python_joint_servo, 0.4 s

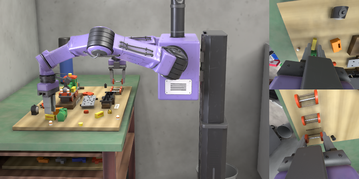R joints 126 93 56 128 -53 -113 -20, 377 -365 68, 0 0 -100, 100 5 0, 55. L joints 116 28 50 80 -37 -83 49, 585 183 63, 0 0 -100, -23 -97 0, 23. Torso joints 705. Base. Camera 53 1684 526, 11 -96 -24, -99 -11 -2
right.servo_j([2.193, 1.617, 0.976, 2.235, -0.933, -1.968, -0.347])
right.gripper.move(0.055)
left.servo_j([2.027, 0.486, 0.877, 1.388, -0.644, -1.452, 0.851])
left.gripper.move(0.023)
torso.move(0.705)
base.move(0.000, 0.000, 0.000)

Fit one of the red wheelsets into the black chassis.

right.servo_j([2.220, 1.403, 1.004, 2.290, -0.833, -1.905, -0.150])
right.gripper.move(0.045)
left.servo_j([2.026, 0.487, 0.877, 1.387, -0.644, -1.452, 0.849])
